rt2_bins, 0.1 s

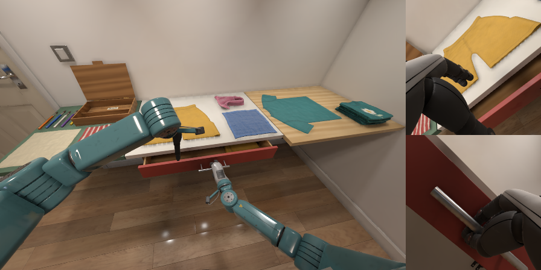R 585 -160 15, 71 -1 -71, 71 -1 71, 0, tips 14 49 121, 22 52 124, 4 46 121. L 539 4 271, 0 0 -100, -100 0 0, 96, tips 15 12 123, 21 -106 124, 4 -106 125. Base. Head -12 42. Camera 177 -18 635, 73 -16 -67, -21 -98 0

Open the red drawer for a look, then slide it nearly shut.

0 129 128 128 128 128 128 255 128 128 128 128 128 128 128 128 128 128 128 128 128 128 128 0 128 128 128 128 128 128 128 128 128 128 128 128 128 128
